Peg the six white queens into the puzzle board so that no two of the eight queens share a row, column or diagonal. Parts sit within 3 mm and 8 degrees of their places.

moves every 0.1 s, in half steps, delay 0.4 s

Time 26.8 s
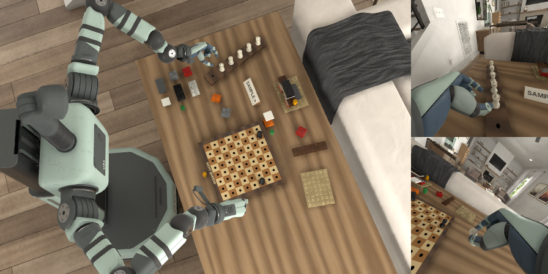C571 R487919337517592535598480506005t513528604i513553605m505538553r492536548e411860267 L463947478560574470456500410018t513482604i513440606m506463563r491466555e370873498

R479512537533516509500
R479524537533516509500
R480540535532514506500e520540504
R482564528526512504500e522556503
R485580520520510504500e523562506
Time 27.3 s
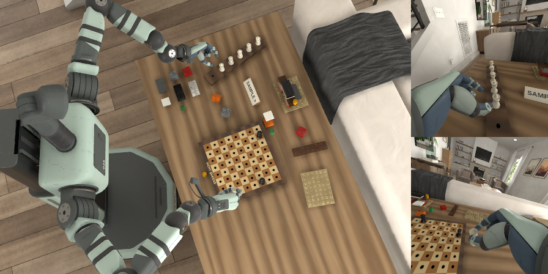C571 R482920348518579558598489486005t513528604i513553605m505538553r492536548e413864267 L462947478560574470456500410018t513482604i513440606m506463563r491466555e370873498

R490580511511506504500
R494572506
R497550501
R498532499
R498518499
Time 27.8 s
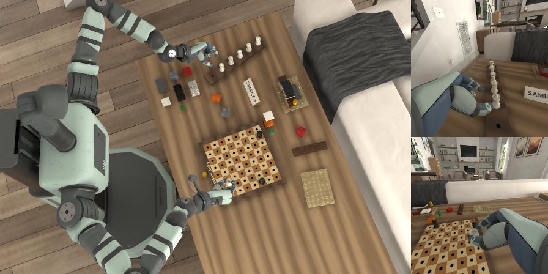C571 R478935356521565573596500473005t513528604i513553605m505538552r492536548e418877269 L463947478560574470456500410018t513482604i513440606m506463563r491466555e370873498

R498510499
hold
hold
hold
hold
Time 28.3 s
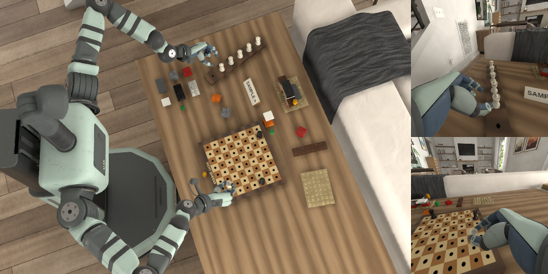C571 R477946357521565573596500473005t513528604i513553605m505538552r492536548e420882270 L463947478560574470456500410018t513482604i513440606m506463563r491466555e370873498

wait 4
R499506502
R500512506
R500514506
R499510502
R499508497
R499506497
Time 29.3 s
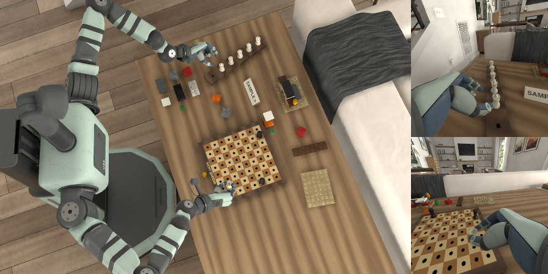C571 R477947358521565574596500473005t513528604i513553605m505538552r492536548e421883271 L462947478560574470456500410018t513482604i513440606m506463563r491466555e370873498

R499506497
R498504499
R498502499
hold
hold
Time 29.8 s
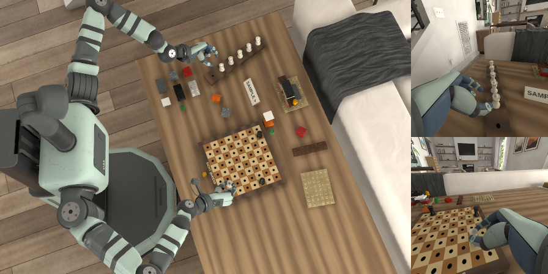C571 R478950358521565573596500473005t513528604i513553605m505538552r492536548e421884272 L463947478560574470456500410018t513482604i513440606m506463563r491466555e370873498

hold
R498504499
R498508499
R499510497
R499510497t501508498i501493498
Rt500503499i500497499
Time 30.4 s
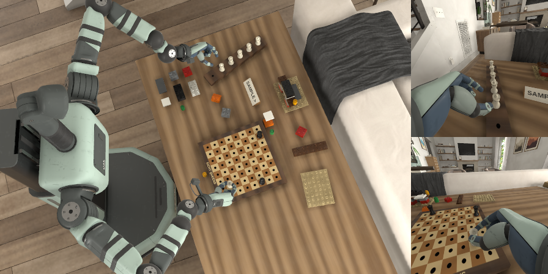C571 R478951358521565574596500473005t513528604i513553605m505538552r492536548e422885272 L463947478560574470456500410018t513482604i513440606m506463563r491466555e370873498

Rt500499500i500501500
hold
Rt500499500i500501500
Rt500499500i500501500
Rt500497500i500503500
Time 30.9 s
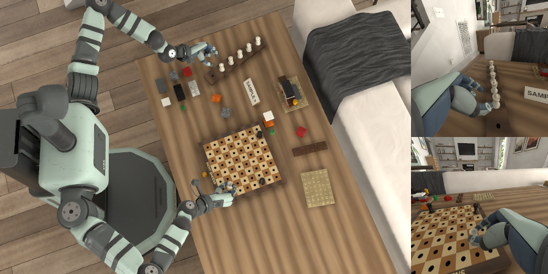C571 R478953358521565574596500473007t513527604i513554605m505538553r492536548e422886272 L463947478561574470456500410018t513482604i513440606m506463563r491466555e370873498

Rt500492500i500506500m500499503r500499502
Rm500499506r500499504
Rm500498506r500499505
Rm500500505r500499505
Rm500500504r500499504
hold
Rm500500502
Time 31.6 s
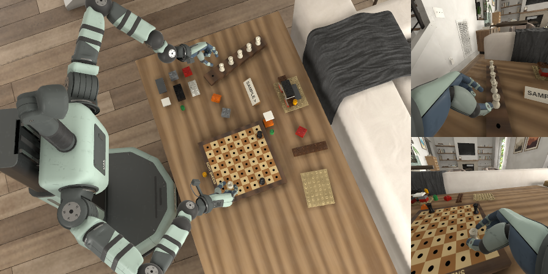C571 R478953358521565573596500473017t513519604i513560605m505536558r492534551e422886272 L463947478560574470456500410018t513482604i513440606m506463563r491466555e370873498

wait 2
R498486499
R496472499
R497454491
R496444480
R495438458e460472461
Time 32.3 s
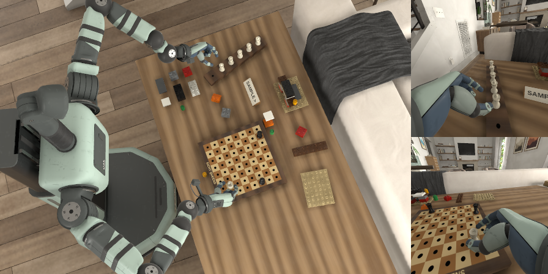C571 R478953358521565573596500473018t513518604i513561605m505536562r492533555e422885272 L463947478560574470456500410018t513482604i513440606m506463563r491466555e370873498

R494438437e443478449
R492444417e423484439
R489454408e415498440
R491462406
R491468413
